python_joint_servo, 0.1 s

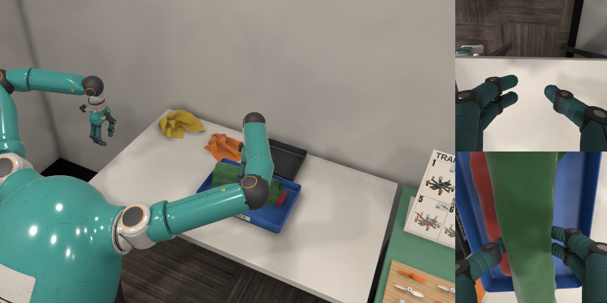R joints 139 90 -99 90 108 -92 -150, 541 -384 112, 0 -1 -100, -100 5 0, 46, tips 0 -34 145, 12 29 147, -12 29 147. L joints 152 77 -100 116 -67 83 65, 466 170 136, 9 -1 -100, 100 -3 9, 32, tips 0 25 146, 12 -24 147, -12 -24 147. Torso joints 318. Base. Camera -546 -745 1163, 71 29 -64, 42 -91 5
right.servo_j([2.420, 1.571, -1.733, 1.567, 1.887, -1.597, -2.622])
right.gripper.move(0.046)
right.move_thumb(0.000, -0.034, 0.145)
right.move_index(0.012, 0.029, 0.147)
right.move_middle(-0.012, 0.029, 0.147)
left.servo_j([2.651, 1.337, -1.739, 2.027, -1.165, 1.445, 1.130])
left.gripper.move(0.032)
left.move_thumb(0.000, 0.025, 0.146)
left.move_index(0.012, -0.024, 0.147)
left.move_middle(-0.012, -0.024, 0.147)
torso.move(0.318)
base.move(0.000, 0.000, 0.000)

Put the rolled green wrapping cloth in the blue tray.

right.servo_j([2.400, 1.584, -1.735, 1.567, 1.878, -1.580, -2.639])
right.gripper.move(0.032)
right.move_thumb(0.000, -0.022, 0.144)
right.move_index(0.012, 0.019, 0.145)
right.move_middle(-0.012, 0.020, 0.145)
